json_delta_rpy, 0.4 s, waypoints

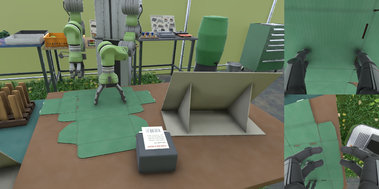R 446 -21 92, 10 3 -99, -94 -31 -11, 40, tips 18 -28 130, 18 28 131, -18 28 131, -18 -28 131. L 526 191 20, 13 6 -99, -45 89 -1, 126, tips 18 73 147, 18 -69 149, -18 -74 147, -18 74 147. Base. Camera 1322 499 486, -88 -15 -45, -19 98 3

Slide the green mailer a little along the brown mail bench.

{"right": {"position": {"x": 1.9, "y": 0.1, "z": -1.4}, "rotation": {"roll": 0.0, "pitch": 0.2, "yaw": 0.0}, "thumb": {"thumb_x": 0.0, "thumb_y": 0.3, "thumb_z": -0.4}, "index": {"index_x": 0.0, "index_y": 0.3, "index_z": 0.1}, "middle": {"middle_x": 0.0, "middle_y": 0.3, "middle_z": 0.1}, "ring": {"ring_x": 0.0, "ring_y": -0.3, "ring_z": 0.1}}, "left": {"position": {"x": 0.8, "y": 0.0, "z": -6.6}, "rotation": {"roll": 0.4, "pitch": 0.4, "yaw": -0.1}, "thumb": {"thumb_x": 0.2, "thumb_y": 0.7, "thumb_z": -0.2}, "index": {"index_x": 0.0, "index_y": -12.1, "index_z": -5.5}, "middle": {"middle_x": 0.0, "middle_y": 0.1, "middle_z": 0.1}}}
